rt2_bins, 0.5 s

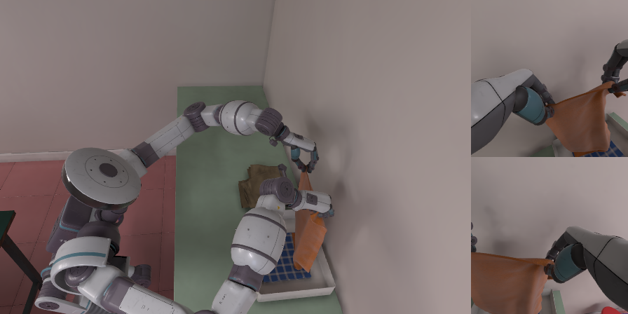R 878 -90 474, 34 26 -90, 90 -36 24, 0, tips 23 52 151, 30 72 154, 6 69 153. L 881 98 500, 22 -24 -94, -97 6 -24, 0, tips 22 -53 151, 30 -72 155, 6 -69 153. Base. Camera 446 -729 1371, 13 72 -69, 99 -12 6

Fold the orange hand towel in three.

0 104 127 104 128 133 129 254 128 128 128 128 128 128 128 128 128 104 128 104 128 133 127 255 128 128 128 128 128 128 128 128 128 128 128 128
